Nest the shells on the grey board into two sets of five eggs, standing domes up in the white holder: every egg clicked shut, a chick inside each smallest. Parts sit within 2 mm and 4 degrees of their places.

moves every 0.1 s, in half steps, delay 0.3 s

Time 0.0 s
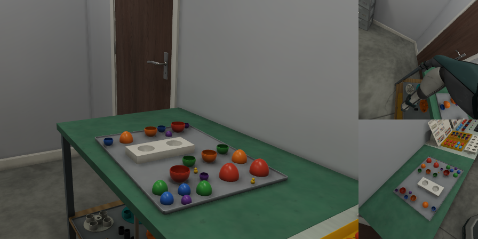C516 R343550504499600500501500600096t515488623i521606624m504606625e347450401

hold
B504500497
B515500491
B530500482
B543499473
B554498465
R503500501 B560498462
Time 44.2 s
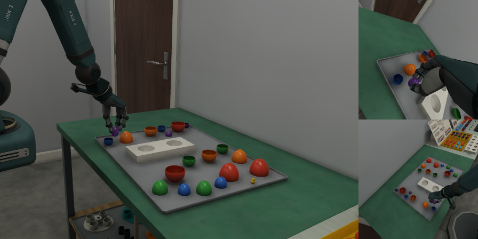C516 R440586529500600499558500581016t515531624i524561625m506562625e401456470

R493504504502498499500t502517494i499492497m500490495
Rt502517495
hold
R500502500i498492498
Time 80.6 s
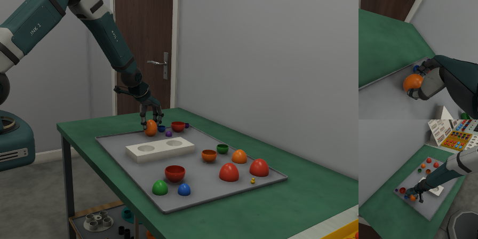C516 R471593562501600501562499578041t515517624i524573625m506574624e420475491

R502472499
R510456505
R525448513500502500500
R550452528500504500500
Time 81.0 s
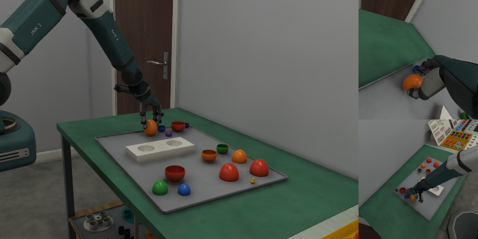C516 R471590562500600500562500578041t515518624i524573625m506574625e419473489

R570464541500506500500
R583482550500506500500
R585494549500506500500
R572502540
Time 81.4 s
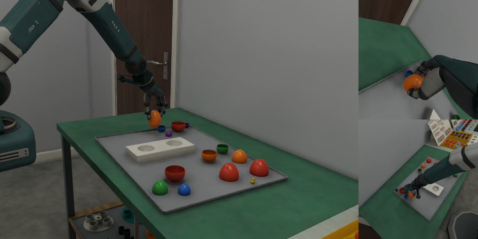C516 R478581566500600500564500577041t515518624i524573625m506574625e420474489

R557504531502502499500
R539506521502502499500
R524508511
R512506504
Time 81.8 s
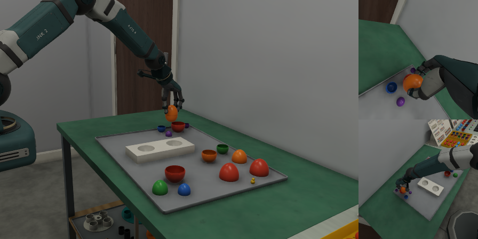C516 R494580575499600499566501575041t515518624i524573625m506574625e428484495

hold
hold
hold
R500508500
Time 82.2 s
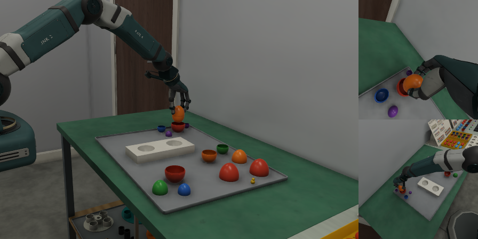C516 R498581578500600500567500574041t515518624i524573625m506574625e430487496

R500518500500500500500
R499532503
R499538503
R498536501
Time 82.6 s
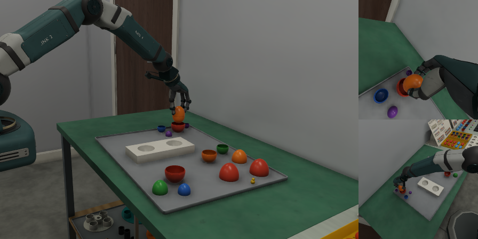C516 R498583578500600500567500574041t515518624i524573625m506574625e430488496

R500532500
R500520500
R500512500
hold
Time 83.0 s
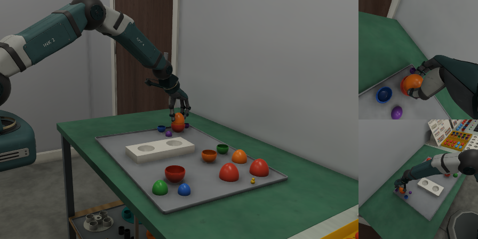C516 R498591578500600500567500574041t515518624i524573625m506574625e432491498

hold
hold
Rt501514498i499493499m500493499
Rt500499500i500499500m500499500
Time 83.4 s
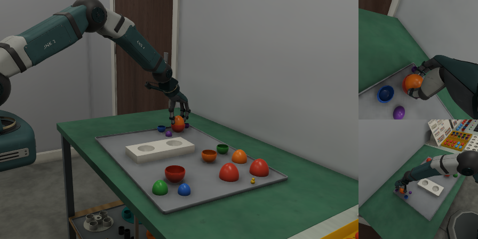C516 R498592578500600500567500574041t515518624i524573625m506574625e432492498

Rt500498500i500502500m500502500
Rt500496500i500504500m500504500
Rt500495500i500508500m500508500
hold
Rt500498500i500504500m500503500
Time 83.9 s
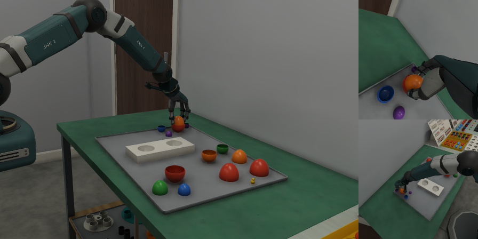C516 R498591578500600500567500574045t515515624i524575626m506576625e432492498

hold
R502494499
R502482499
R509472487500502500500
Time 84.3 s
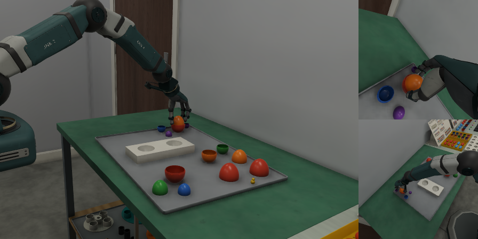C516 R498591578500600500567500574056t515511624i524582626m506582625e432492498

R520468468500506500500
R534472446500510500500
R546482426500514500500
R558490415500516500500
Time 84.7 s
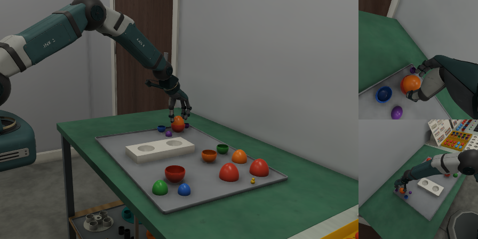C516 R500587575500600500568500573055t515511624i524582626m506582625e432489496

R560496411500518500500
R560500408500518500500
R560500408498518501500
R560500408498518501500
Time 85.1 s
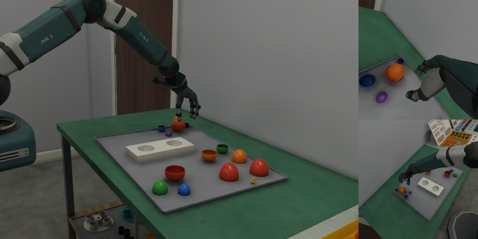C516 R511584559500600500576500565055t515511624i524582626m506582625e435485489

R560498408500518500500
R560500408499518498500
R562500407499518498500
R562500407500518500500
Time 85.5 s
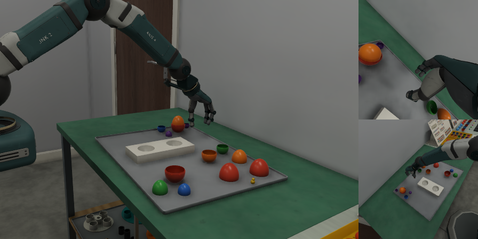C516 R523584541500600500584500555055t515511624i524582626m506582625e439484481

R559500406500518500500
R559500406500516500500
R559500406500516500500
R560500408500516500500
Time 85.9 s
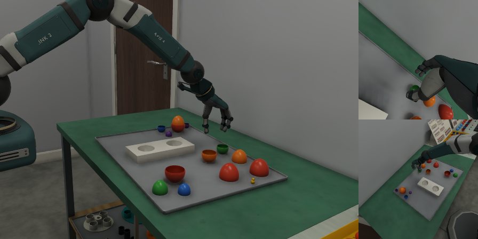C516 R536584523500600500590500543055t515511624i524582626m506582625e444485474

R559500406500516500500
R559500409500516500500
R557502410500516500500
R551506419499514498500
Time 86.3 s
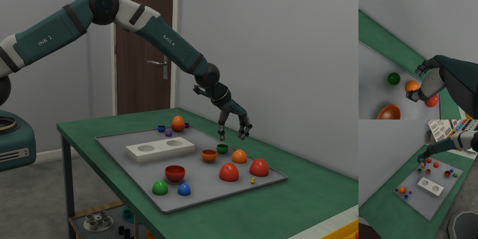C516 R548584504500600500595500532055t515511624i524582626m506582625e450488467

R543510433499510498500
R530514453499508498500
R518516472
R508512486500502500500
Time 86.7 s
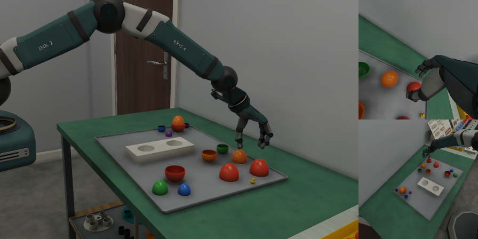C516 R559585488500600500597500523055t515511624i524582626m506582625e455493460

R503506493
hold
hold
hold
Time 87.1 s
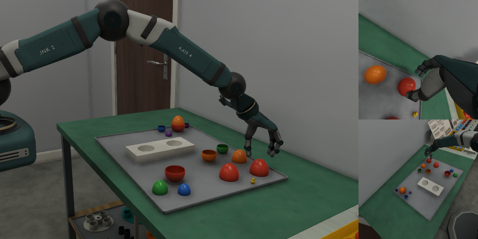C516 R562588485500600500598500520055t515511624i524582626m506582625e457496459

R500508500t500496500i500504500m500504500
R500520500
R500532500t500497500
R501540502
R501538502
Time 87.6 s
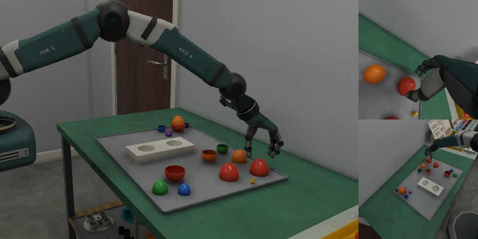C516 R562590484500600500598500520061t515509624i524585626m506584625e457497459

R500534500
R500522500
R500512500
hold
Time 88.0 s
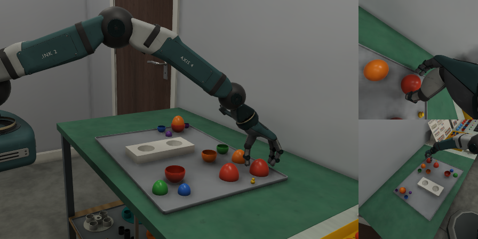C516 R562597485500600500598500521062t515508624i524586626m506585625e459501459

hold
hold
Rt500506500i500495500m500495500
hold
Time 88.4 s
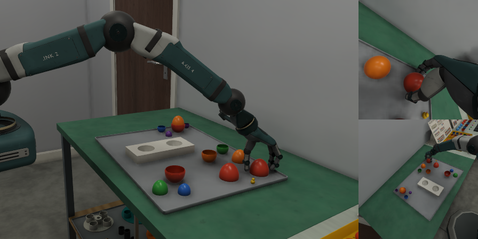C516 R562599485500600500598500521062t515508624i524585626m506585625e460502460

Rm500495500
Rt500504500i500495500m500495500
Rt500499500i500495500m501500500
Ri500495500m500501500
Rt500503500i500499500m500499500
Rt501509499i500499499m500496499
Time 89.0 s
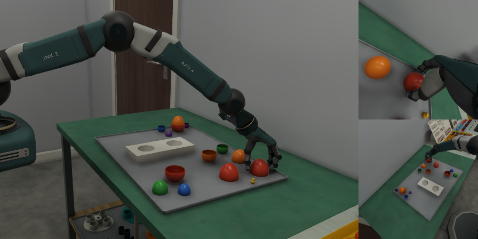C516 R562599485500600500598500521052t515513624i524580626m506580625e460502460

Rt501514499i499497499m500494499
Rt501511499
R500496500t500511499i499494500m500494499
R500486500
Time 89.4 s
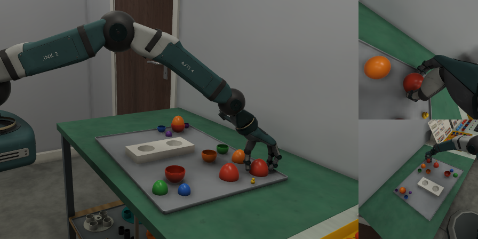C516 R562599485500600500598500521050t515514624i524579625m506579625e460502460

R498470504i500494500m500494499
R494452509
R483440525500496500500
R468434546500492500500
